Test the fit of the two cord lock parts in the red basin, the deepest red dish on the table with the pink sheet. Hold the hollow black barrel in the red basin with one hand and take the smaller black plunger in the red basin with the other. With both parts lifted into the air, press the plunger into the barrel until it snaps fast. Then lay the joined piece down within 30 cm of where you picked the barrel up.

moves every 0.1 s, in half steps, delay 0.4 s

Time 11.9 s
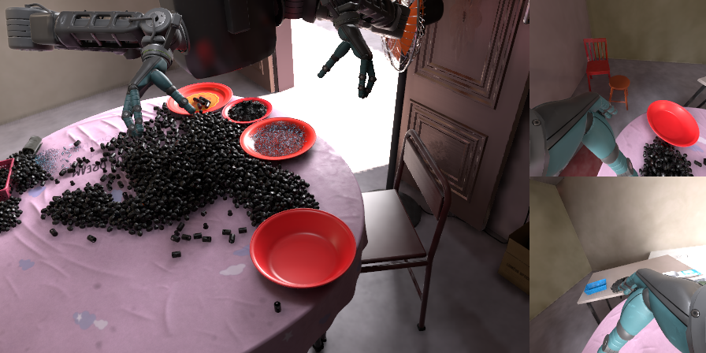C539 R438610436545566439423495437096t515488623i521606624m504606625r487607622e350582509 L535628494454584472422477558096t515512623i521394624m504394625r487393622e587625587

hold
Lm500502500
Li498500500m500519499r500511501
Li496500500m500544485r500542494
Li495500500m502555462r502563467
Lm502540457r503550448
Li498500500m502517470r502522457
Lr501502478
Lm500501494r500500492
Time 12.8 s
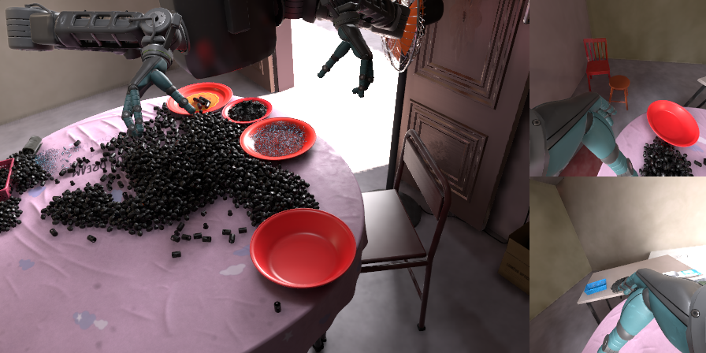C539 R438610436545566440423495437096t515488623i521606624m504606625r487607622e350582509 L535628494454584472422477558091t515512623i519395624m504417622r487411622e587625587

Lm500500495r500500496
Rm500498500
Ri498500500m500481499r500489501
Ri496500500m500456485r500458494
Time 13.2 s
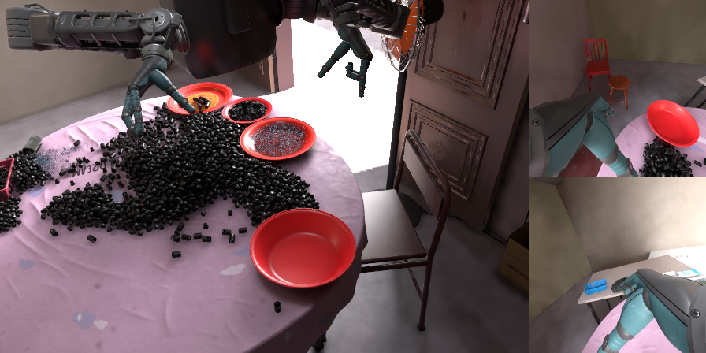C539 R438610436545566440423495437096t515488623i521606624m504606625r487607622e350582509 L535628494454584472422477558072t515512623i515395624m506457579r490460569e587625587

Ri495500500m502445462r502437467
Rm502460457r503450448
Ri498500500m502483470r502479458
Rr501497480
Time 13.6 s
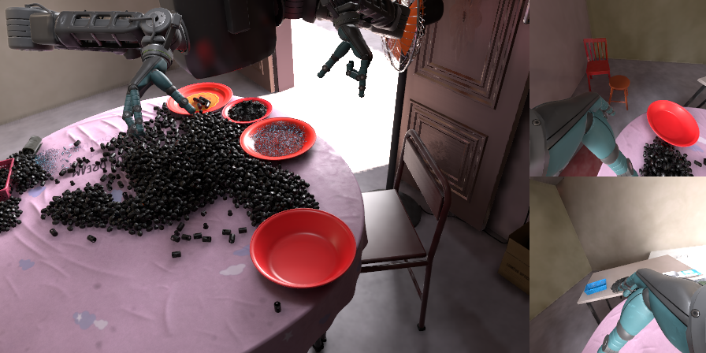C539 R438610436545566440423495437096t515488623i521606624m504600625r487604622e350582509 L535628494454584472422477558072t515512623i515394624m506457574r490460566e587625587

Rm500499494r500499493
Rm500500495r500500495
B505500500
B517500500
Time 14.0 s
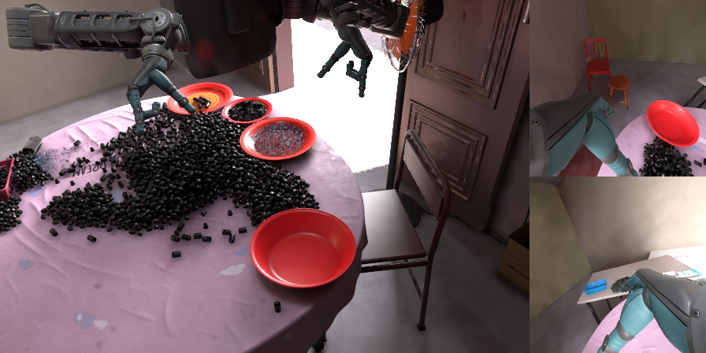C539 R438610436545566440423495437071t515488623i516605624m506544580r490540572e350582509 L535628494454584472422477558072t515512623i515394624m506457574r490460566e587625587

B534500499
B548500499
B555500499
B555500499
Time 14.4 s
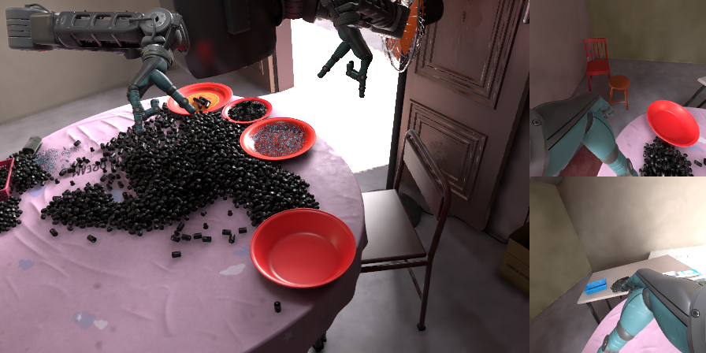C539 R438610435545566440423495437072t515488623i515606624m506543574r490540567e350582509 L535629494454584472422477558072t515512623i515395624m506457574r490460566e587625586

B549501499
B536501499
B519500500
hold
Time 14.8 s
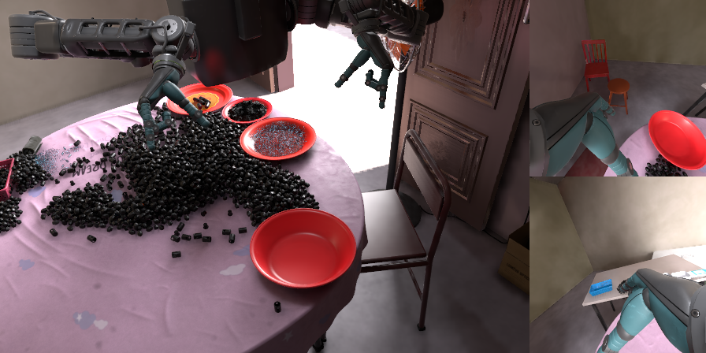C539 R447609421545565439422495437072t515488623i515606624m506543574r490540566e359582494 L544628479454584472422477559072t515512623i515394624m506457574r490460566e596625572

hold
hold
hold
hold
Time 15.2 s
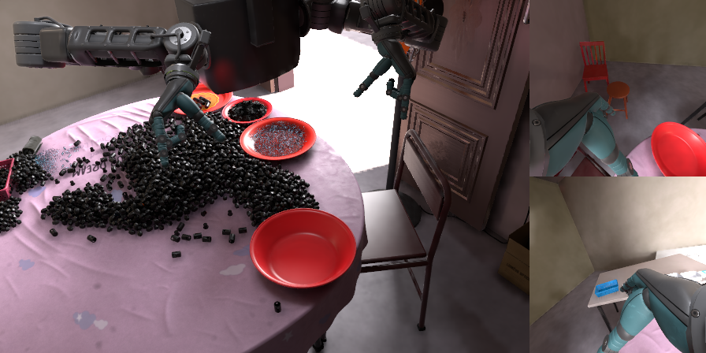C539 R456609407545565439422495437072t515488623i515606624m506543574r490540566e367582481 L553628465454584472422477559072t515512623i515394624m506457574r490460566e604625558

hold
hold
hold
hold
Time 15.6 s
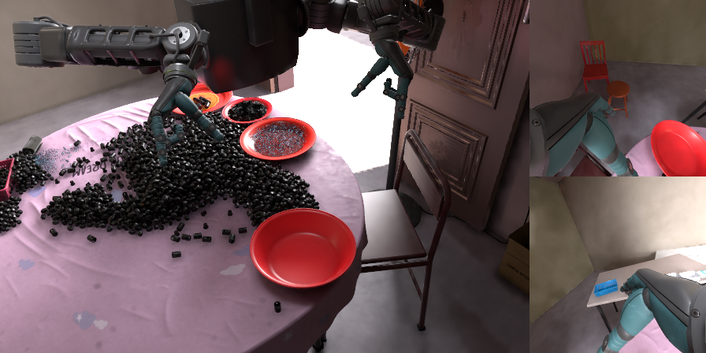C539 R455610408545566439422495437072t515488623i515606624m506543574r490540566e367582482 L552628466454584472422477559072t515512623i515394624m506457574r490460566e604625558

R500498500 L500498500
R500490500e500490500 L500490500e500490500
R500474500e500474500 L500474500e500474500
R500458500e500458500 L500458500e500458500
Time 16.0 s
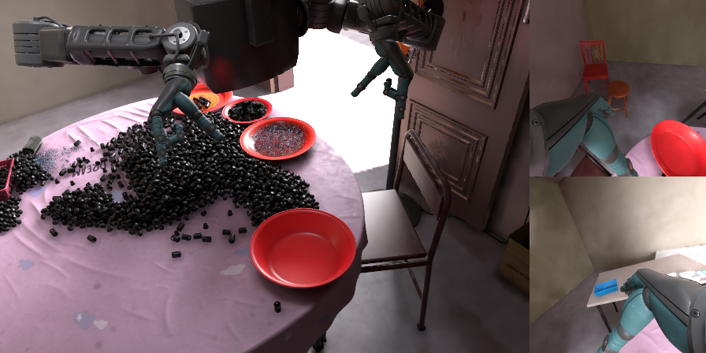C539 R455610408545566439422495437072t515488623i515606624m506543574r490540566e367582482 L552628466454584472422477559072t515512623i515394624m506457574r490460566e604625558

R500446500e501450502 L500446500e499450498
R500444500e501450502 L500444500e498450496
R500448500e501454502 L500448500e498452496
R500458500e500458500 L500458500e500458500
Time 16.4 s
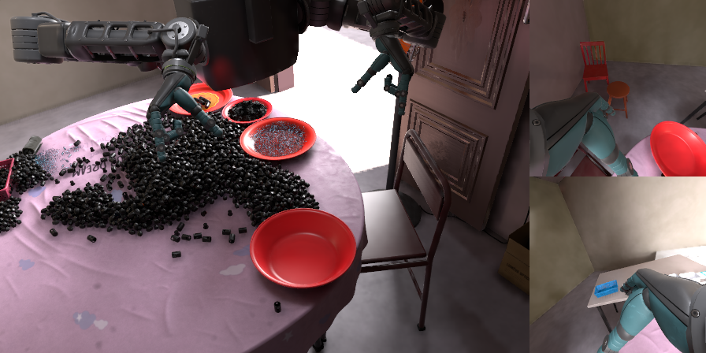C539 R455606408545566439422495437072t515488623i515606624m506543574r490540566e367580482 L552625466454584472422477559072t515512623i515394624m506457574r490460566e604623558

R500460500e500460500 L500462500e500460500
R500462500e499460498 L500462500e500460500
R500456500e500456500 L500456500e500456500
R500460500e499456498 L500458500e501456502
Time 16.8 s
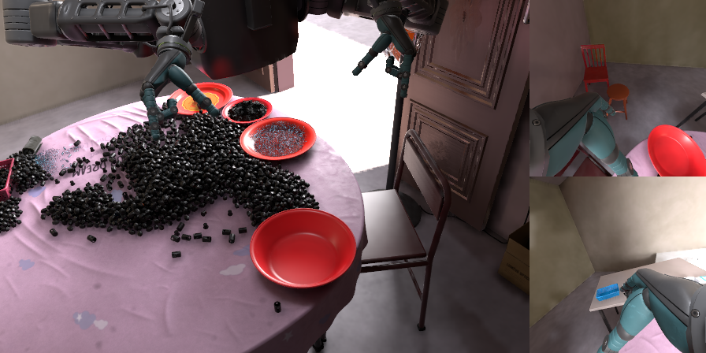C539 R455596408545566439422495437072t515488623i515606624m506543574r490540566e367570482 L552615466454584472422477559072t515512623i515394624m506457574r490460566e604613558

R500472500e499462498 L500472500e502464504
R500490500 L500488500
R500498500
hold
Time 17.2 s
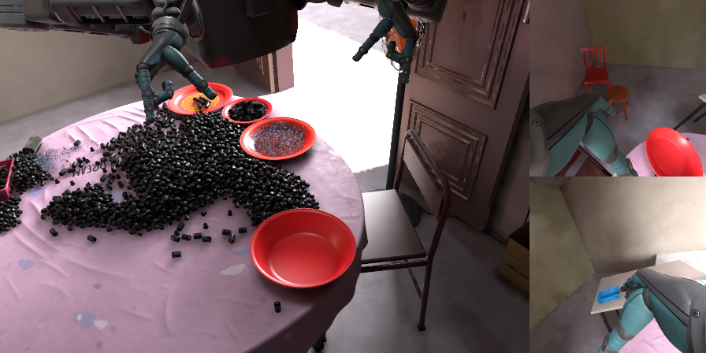C539 R455587408545566439422495437072t515488623i515606624m506543574r490540566e367562482 L552605466454584472422477559072t515512623i515394624m506457574r490460566e604604558

L500498500
hold
R500502500t500506502i500494502 L499502498t500494502i500506502
R500510496502496499500t500512501i500489501 L496510497500498500500t500488501i500511501
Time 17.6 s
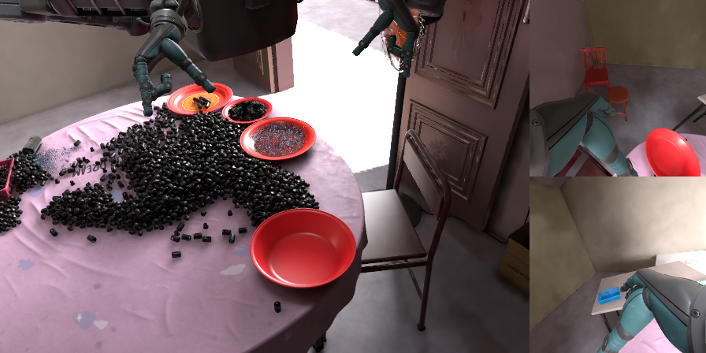C539 R455584408545566439422495437072t515488623i515606624m506543574r490540566e367557482 L552603466454584472422477559072t515512623i515394624m506457574r490460566e604600558

R499526489504492500500t500511501i500488501 L490522493499496498500t500489501i500512501
R497546479507484501500t500511500i500489500 L481540489498492496500t500489500i500511500
R495568471511478499500t500510500i500488500 L473558484496488497500t500490500i500512500
R495582465513470499500t500512500i500488500 L463578482496484495500t500488500i500512500
R496590464513466499500t500511500i500489500 L458590482493480494500t500489500i500511500
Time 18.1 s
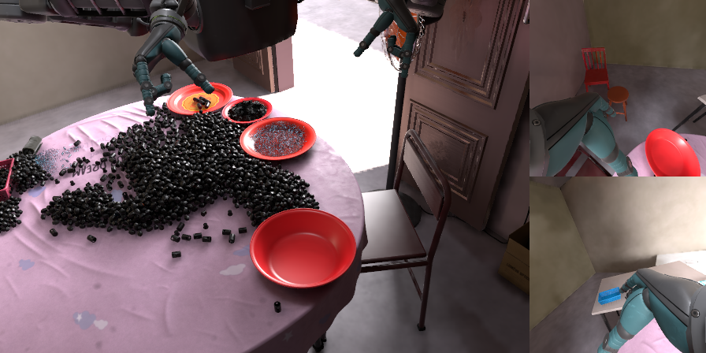C539 R455585408546566440423495436062t515494625i515599626m506543574r490540566e366557481 L552604466454584472422477558063t515506625i515401626m506457574r490460566e604600558

R502596466511462495500t500510500i500488500 L450594484492480493500t500490500i500512500e475538474
R506600466508462494500t500510500i500489500 L449594486492480493500t500490500i500511500e469538471
R511604466506462493500t500509500i500495500 L447594492492482493500t500491500i500505500e464542470
R512606468504462494500t500499500i500498500e499556512 L444594493490482493500t500501500i500502500e460548472
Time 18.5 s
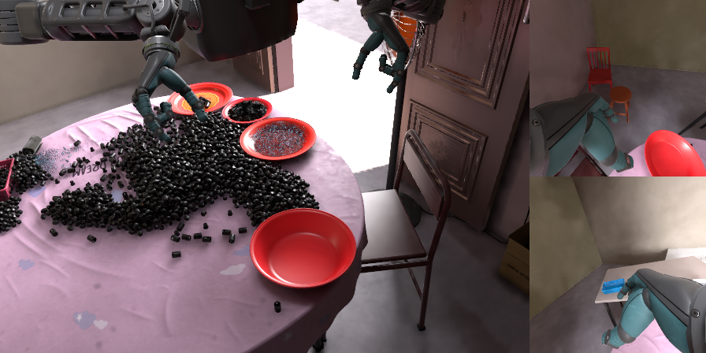C539 R454595404552569450431499428043t515506625i515585626m506543574r490540566e362571481 L548613463458585468418480554044t515494625i515415626m506457574r490460566e601605555

R515608471501460493500t501510498i501486497m500500498r500500498e503542505 L441594497490484493500t501490498i501514497m500500498r500500498e456548472
R520608473498460492500t500504500i500498500m500501500r500500499e513552499 L438592500490484493500t500496500i500502500m500499500r500499500e452548472
R528608474498462490500t501512498i501491498m500500499r500500499e523572493 L439590502490484493500t501488498i501509498m500500499r500500499e448550474
R535608477496464491500t499499500i499506501m500500501r500500501 L437588503489484494500t499501500i499494501m500500501r500500501e443550474
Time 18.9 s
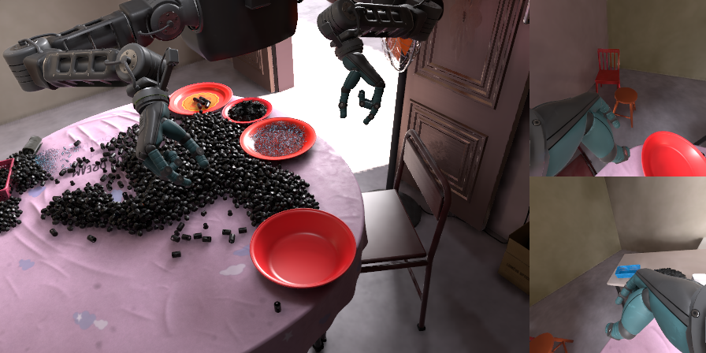C539 R455616398565570470452507412023t515519625i516571626m506543574r490540566e359595482 L538631460467585458411486543024t515481625i516429626m506457574r490460566e595614550

R538608478494466492500 L436588506487486495500e441550477
R540606481492466493500t499496501 L437588507488486497500e439550482
R541604483492468493500 L444592508489488496500e439548489
R544604486490472493500 L456594505492490497500e441556506
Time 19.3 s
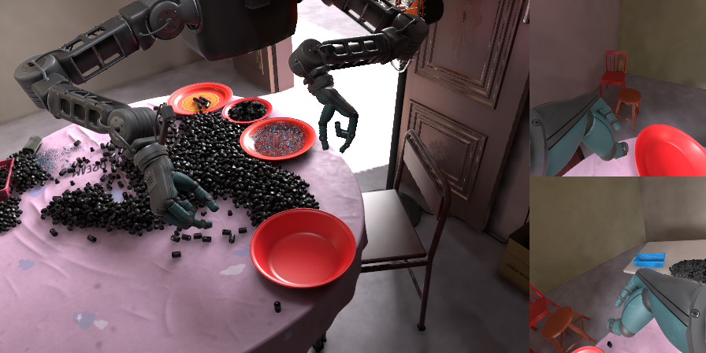C539 R459640392575566492482509402012t516527624i516565625m506544573r490540565e361606482 L525652459477582448405494532012t516473624i516435625m506456573r490459566e585623544

R541606488489476496500 L475588503e456558523
R534606493492480497500 L492574502e469552532
R521598497495488498500 L501552502e482536528
R510584498 L503532501e490524520
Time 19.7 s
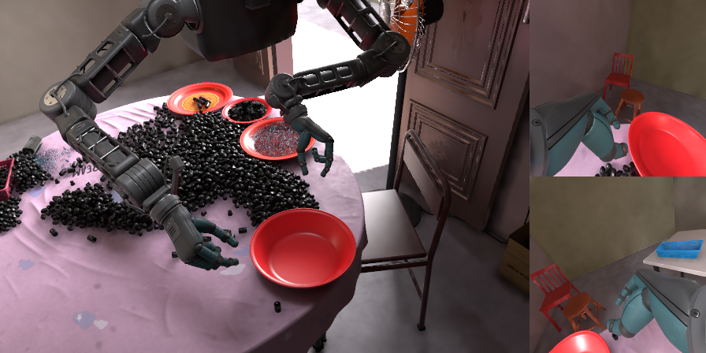C539 R466659389578562506503506400016t515525624i515569625m506544574r490540566e371623479 L514668460484578440403498523016t515475624i515431625m506457574r490460566e573634541

R499560498 L500514500
R499536498
R499514498
hold
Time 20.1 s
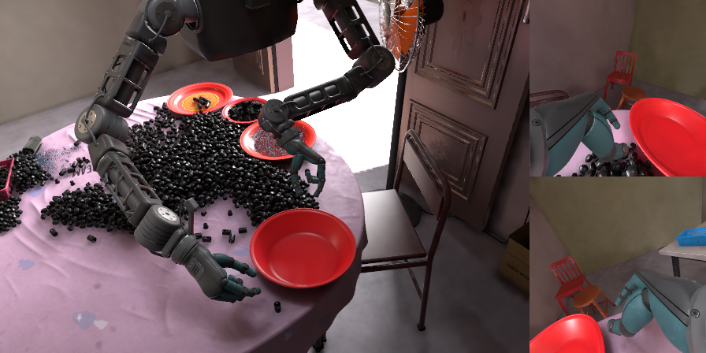C539 R474683387579560516519501402016t515525624i515569625m506544574r490540566e386638479 L509685461487577437402500520017t515475624i515431625m506457574r490460566e565644546

L500500500
R498500501
R500502500t500498500i500502500
R504504498
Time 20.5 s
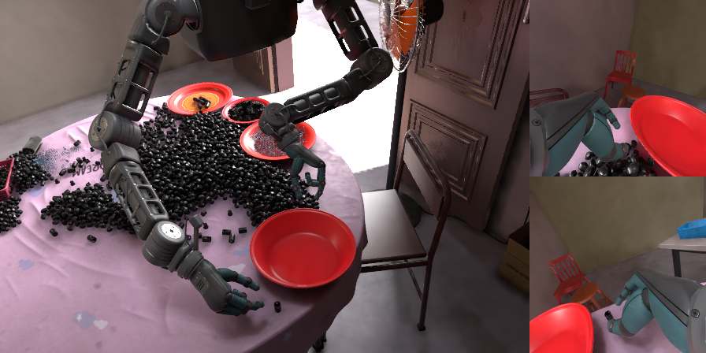C539 R474692387578560516520500402016t515525624i515569625m506544574r490540566e391643481 L509687461487577437402500520017t515475624i515431625m506457574r490460566e565645547

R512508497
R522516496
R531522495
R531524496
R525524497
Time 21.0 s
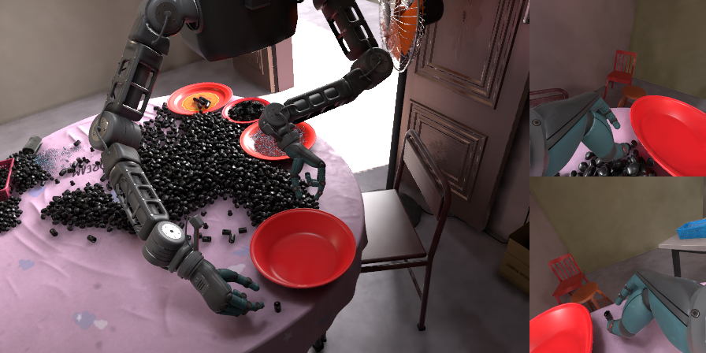C539 R474693387578560516519500402018t515524624i515570625m506544574r490540566e391643480 L509687461487577437402500520017t515475624i515431625m506457574r490460566e565645547

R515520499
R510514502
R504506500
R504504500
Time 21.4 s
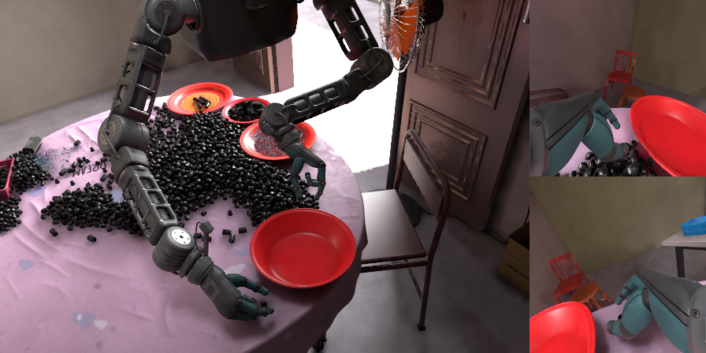C539 R480697386578560516520500402019t515523624i515571625m506544574r490540566e397645479 L509687461487577437402500520017t515475624i515431625m506457574r490460566e565645547

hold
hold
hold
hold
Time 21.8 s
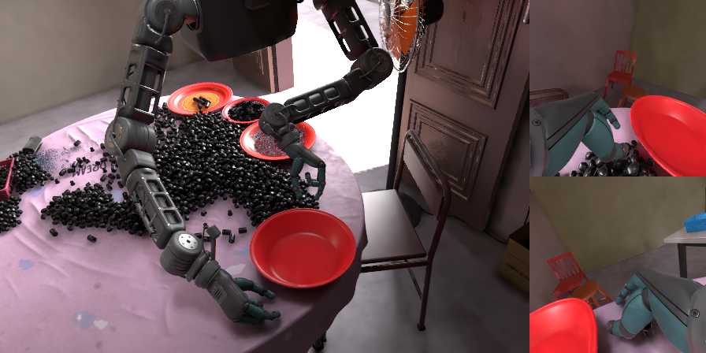C539 R482700386578560516519500402019t515523624i515571625m506544574r490540566e400647479 L509687461487577437402500520017t515475624i515431625m506457574r490460566e565645547

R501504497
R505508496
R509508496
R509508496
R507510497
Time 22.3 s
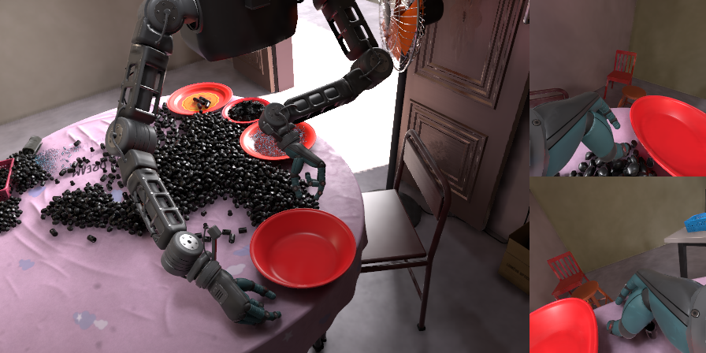C539 R482700386578560516519500402019t515523624i515571625m506544574r490540566e401647479 L509687461487577437402500520017t515475624i515431625m506457574r490460566e565645547

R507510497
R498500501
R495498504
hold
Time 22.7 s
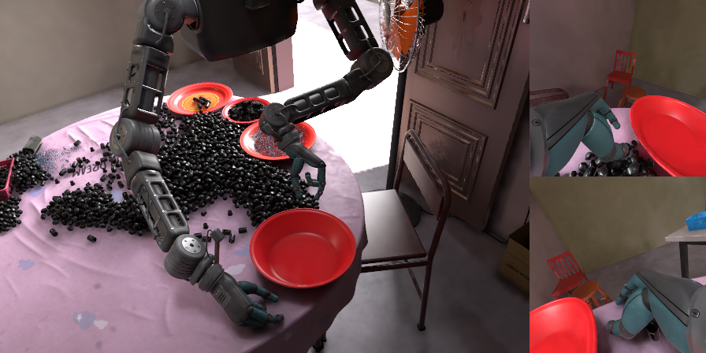C539 R484702385578560516519500402019t515523624i515571625m506544574r490540566e403647479 L509687461487577437402500520017t515475624i515431625m506457574r490460566e565645547

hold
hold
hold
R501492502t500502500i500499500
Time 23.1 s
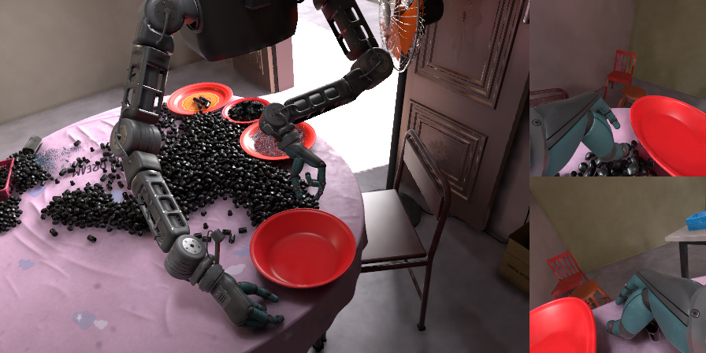C539 R484702385578560516519500402019t515523624i515571625m506544574r490540566e403647478 L509687461487577437402500520017t515475624i515431625m506457574r490460566e565645547

R501482502t500507499i500494499m500500499r500500499
R496464500t500503500i500498500m500500501r501500500
R485454501t500499500i499500500m500500501r501500500
R455464503m500500501r500500501
R426486508501500497500
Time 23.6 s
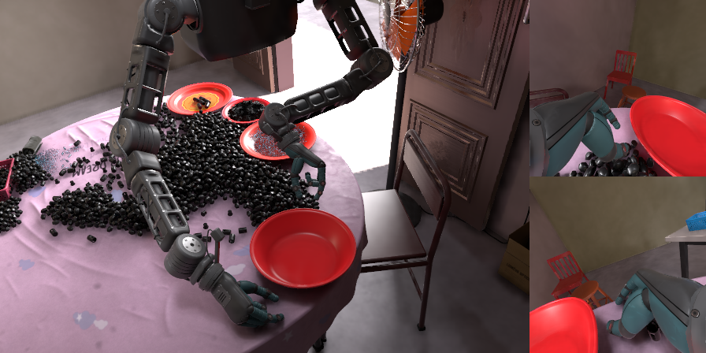C539 R484701386578560516519500402018t515524624i516570625m506544574r490540566e403647479 L509687461487577437402500520017t515475624i515431625m506457574r490460566e565645547

R409500509
R409504509500500496500
R421504506
R434504505501498497500
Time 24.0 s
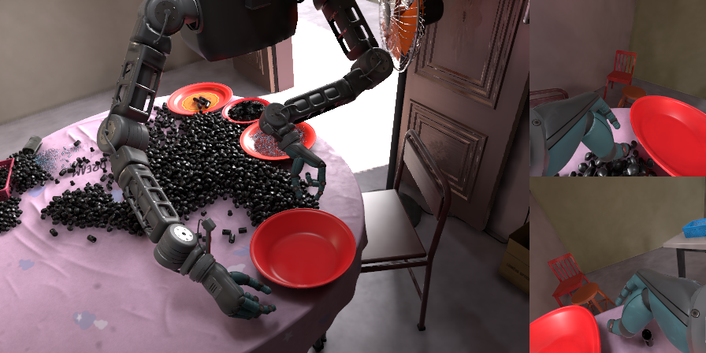C539 R478694386578560515519500402016t515525624i515569625m506543574r490540566e396644479 L509687461487577437402500521017t515475624i515431625m506457574r490460566e565645547

R453502502501500497500
R470502501
R487502501
hold
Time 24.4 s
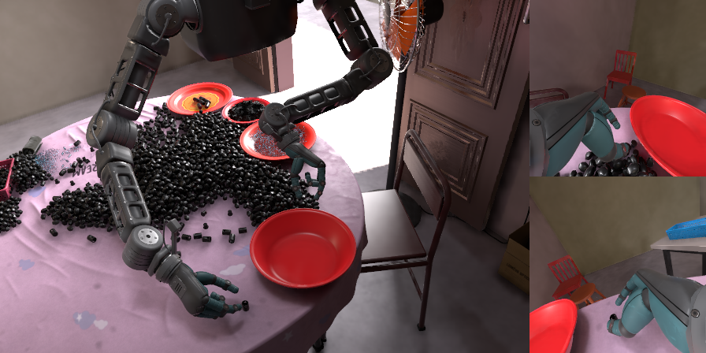C539 R463694388580558515519500402017t515524624i515569625m506543574r490540567e387644485 L509687461487577437402500521017t515475624i515431625m506457574r490460566e565645547

R500500500
hold
Rt500501500
R504502500t500505499i501495499m500500499r500500499
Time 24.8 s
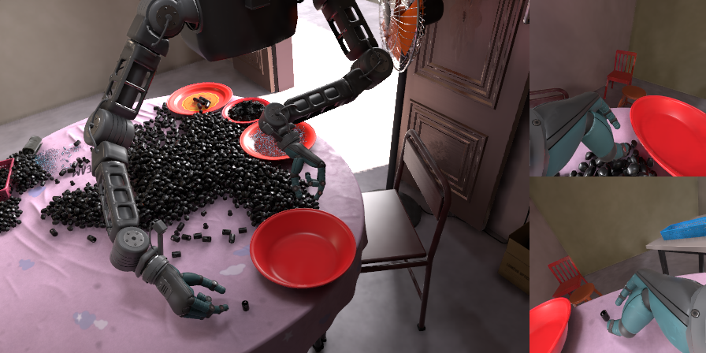C539 R456694388580557516519500402017t515524624i515569625m506543574r490540567e385644487 L509687461487577437402500520017t515475624i515431625m506457574r490460566e565645547

R511504499t500501500i501500500m500501500
R522508499t500505499i500496499m500500499
R530512497500498500500t501508498i501492498m500500497r500500497
R534518497t501511497i501489497
R537520498t499496501i499504501m500500502r500500501
R529520500t499492502m500500502
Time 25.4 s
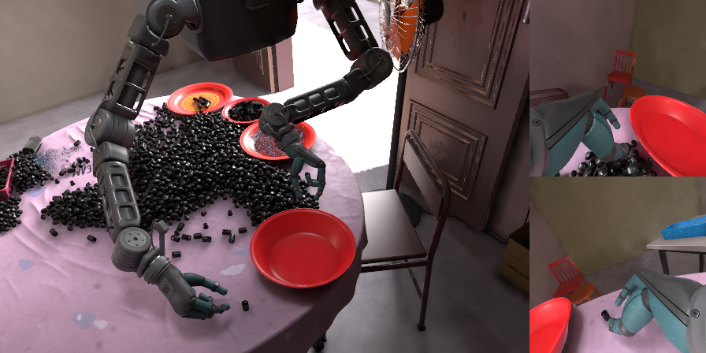C539 R457695388580557516519500402014t515527624i516567625m506544574r490540566e386644486 L509687461487577437402500520017t515475624i515431625m506457574r490460566e565645547

R521516501m500500502
R510514502m500500501
R507510501
hold
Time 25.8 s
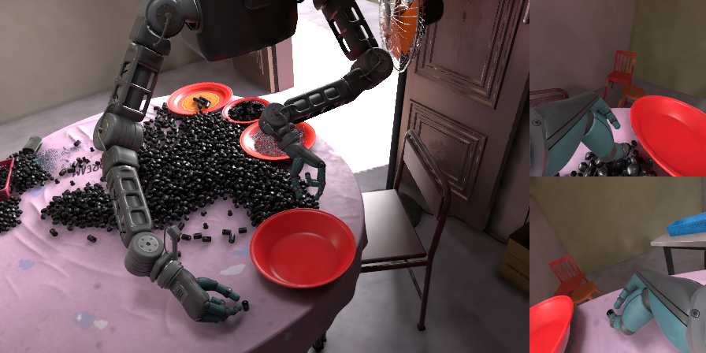C539 R464698388580557516520500402007t515532623i516563624m506543573r490540565e391646485 L509687461487577437402500520017t515475624i515431625m506457574r490460566e565645547

R503502501
hold
R500502500
hold
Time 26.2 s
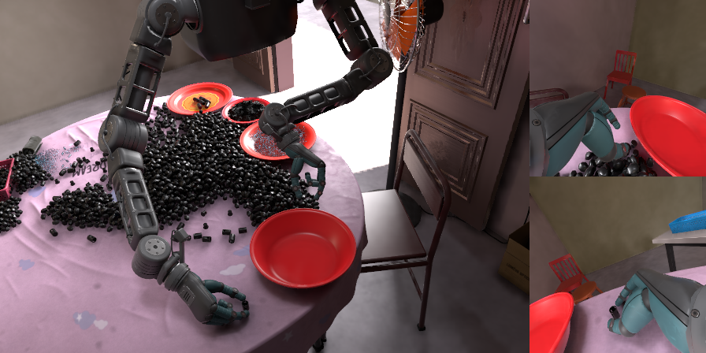C539 R466701388580557516520500402014t515526624i515568625m506543574r490540566e394648484 L509687461487577437402500520017t515475624i515431625m506457574r490460566e565645547

hold
Rt500505500i500496500
hold
Rt500505500i500496500
Rt500504500i500496500
Rt500503500i500496500
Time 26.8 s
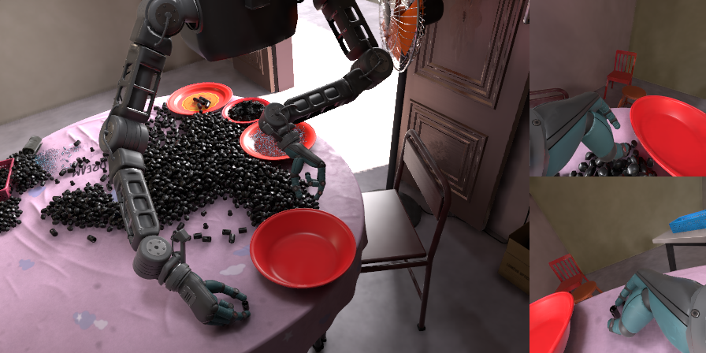C539 R466701388580557516520500402014t515526624i515568625m506543574r490540566e394648484 L509687461487577437402500520017t515475624i515431625m506457574r490460566e565645547

Rt500503500i501496500
Rt500504500i501496500
Rt500501500i500499500
Rt500505498i500494498m500500499r500500499
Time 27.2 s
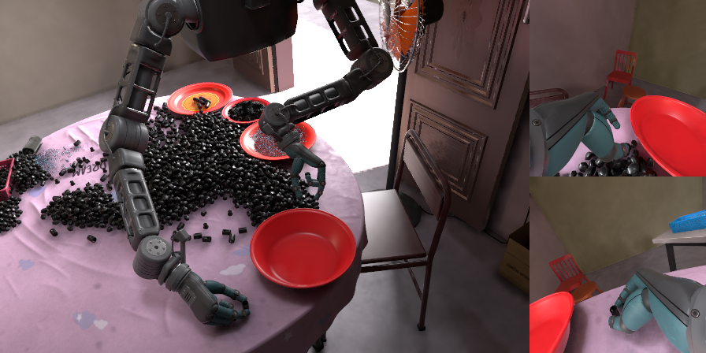C539 R466701388580557516520500402006t515532624i515563625m506543574r490540566e394648484 L509687461487577437402500520017t515475624i515431625m506457574r490460566e565645547

Rt501510496i502489496m500500497r500500497
Rt501513495i502487495
Rm500500497r500500497
Rm500500497r500500497
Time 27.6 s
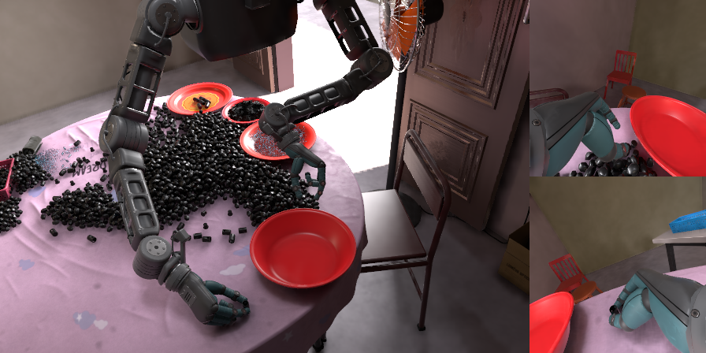C539 R466701388580557516520500402003t515534625i516561626m506543574r490540566e394648484 L509687461487577437402500520017t515475624i515431625m506457574r490460566e565645547

Rt501513496m500500497
Rt501509498i501492498m500500497r500500497
R500498500t501505499i501496499m500500497e494494496 Lt500497500i500503500
R500490500m500500497r500501498 Li500504499r500500499
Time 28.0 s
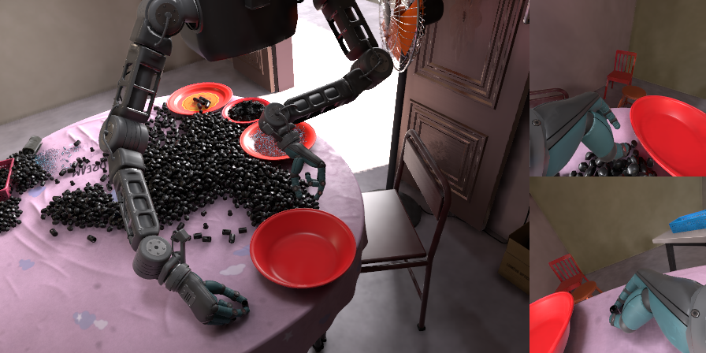C539 R466701388580558516520500402002t515535624i516559625m507544571r490540563e394648484 L509687461487577437402500520017t515475624i515431625m506457574r490460566e565645547

R500480500m500500497 Li500503500r501500500
R500464504m500501498r500501499 L499502498t500497499i500504499r500500499
R502448508 L500504496502498499500t500501500i500498500r500500501
R504430514 L498506490506496499500t500496499i500504499r500500499
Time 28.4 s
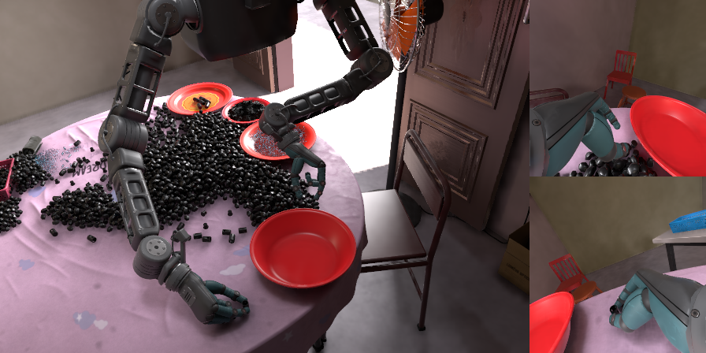C539 R466701388580558516520500402002t515534624i516560625m507544567r490540559e394648484 L509687461487577437402500520015t515474624i515432625m506457574r490460566e565645547

R512424521 L498508486508494498500t501491498i501508498m500500497r500500497
R526432536501500497500 L500510480511492499500t501487497i501512497
R542448551502500495500t501507498i501493498r500501500e457466502 L501512479511490499500t500505501i499496501m500500501r500500502
R551464562504500494500t501508498i501492498m500500499r500501499e463468502 L500512480513490499500t499508503r500500503
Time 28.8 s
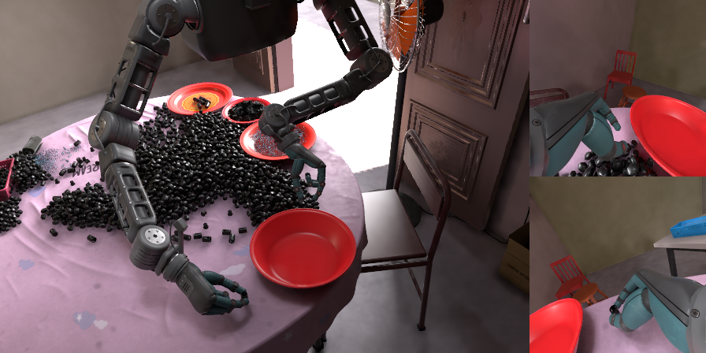C539 R467693389580558516520500402003t515534624i516560625m507545565r490542558e389645484 L509688460487577438402500520012t515472624i516434625m506457574r490460566e565645547

R557474566t501506498i501493498e473472499 L498512481512490497500
R558486568t501508498i501492497r500501499e481478498 L498512481510492498500
R558492568501500497500t501505499i500495498e489490501 L499514485508494498500t500501500
R557496570e500512513 L500516487504496500500
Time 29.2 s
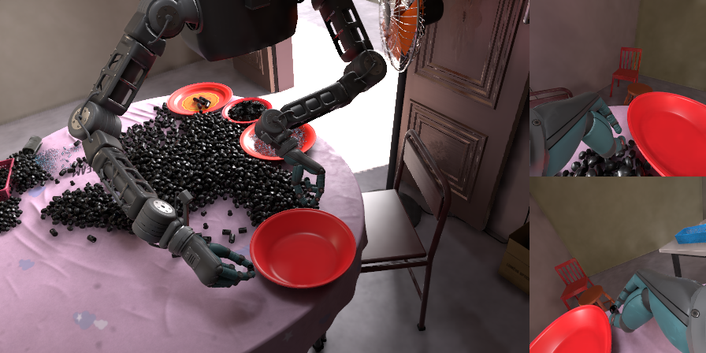C539 R473680397581556516519500402003t515534624i516560625m507545565r490542558e379638485 L509690457492582443401499514004t516467623i516440624m506457573r490460565e560645543

R556496569m500500501r500499501 L499514489
R549498561 L499512494
R541498549 L499508498
R527498534
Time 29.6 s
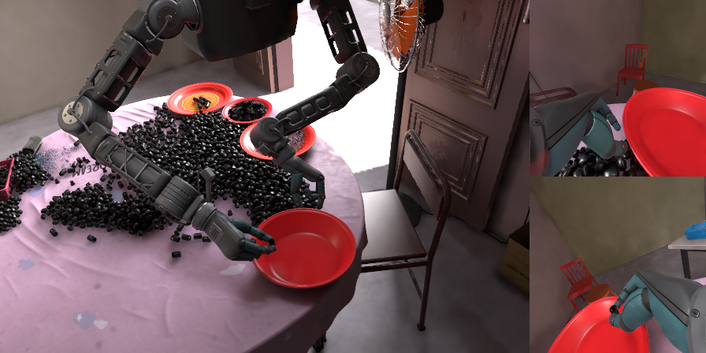C539 R485677410582555517520500402003t516534624i516560625m507545564r490543557e374633485 L509693453496586449400500509011t515472625i515435625m506457574r490460566e554645540

R516500519
R508500507
hold
R500500500500502500500
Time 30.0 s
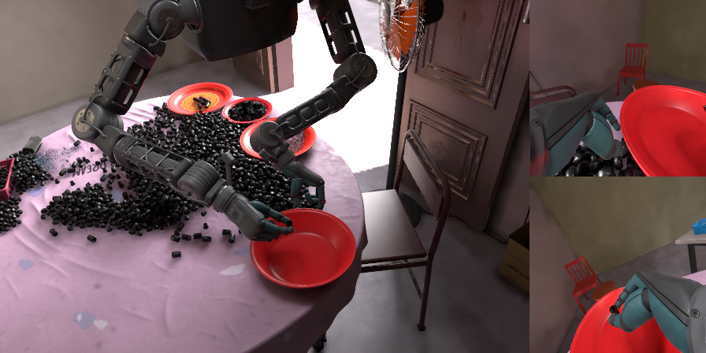C539 R495677422582554517520501402003t516534624i516560625m507545565r490542557e377641491 L509695452496586449400500508012t515472624i515435625m506457574r490460566e552645539

hold
hold
hold
L501504497
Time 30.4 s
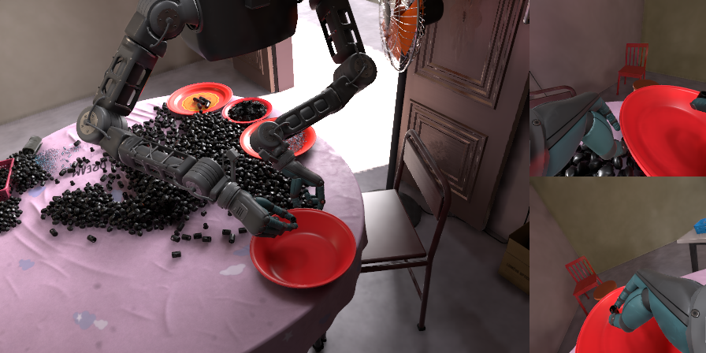C539 R496677424582554517520501402003t516534624i516560625m507545565r490542558e379644493 L509695452496586449400500508012t515472624i515435625m506457574r490460566e552645539

L500508496
L500512496
L497512495
L497512495
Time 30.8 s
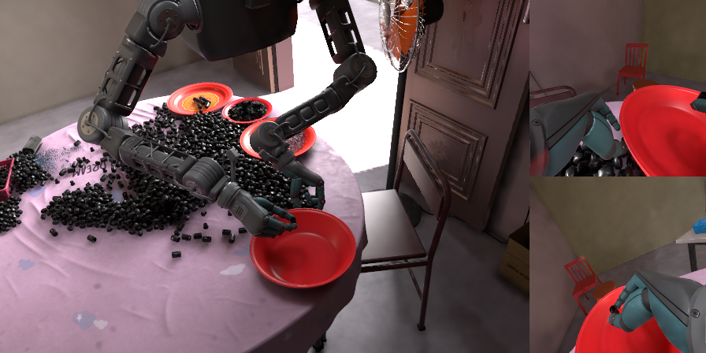C539 R496677424582554516519501402003t516534624i516560625m507545565r490542558e379644494 L509695452496586449400500508012t515472624i515435625m506457574r490460566e552645539

L499512494
L500512496
L501498502
hold
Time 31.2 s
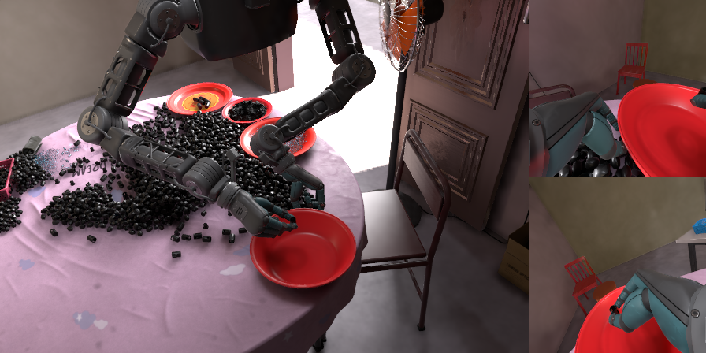C539 R496677424582554516519501402003t516534624i516560625m507545565r490542558e379644494 L508697451496586449400500508012t515472624i515435625m506457574r490460566e551645539

Lt498500500
hold
hold
hold
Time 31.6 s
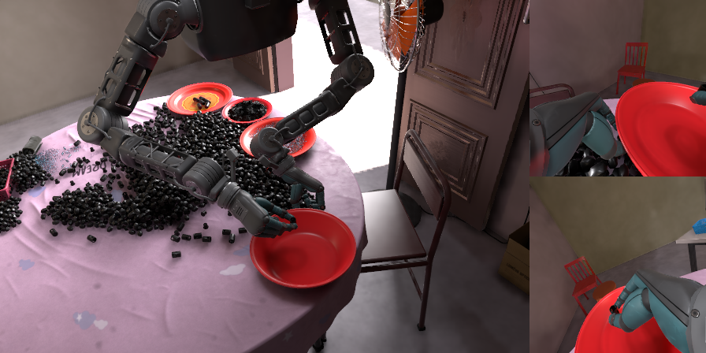C539 R496677424582554516519501402003t516534624i516560625m507545565r490542558e379644494 L508698450496586449400500508012t516472624i515435625m506457574r490460566e550645539

hold
Lt498500500
hold
hold
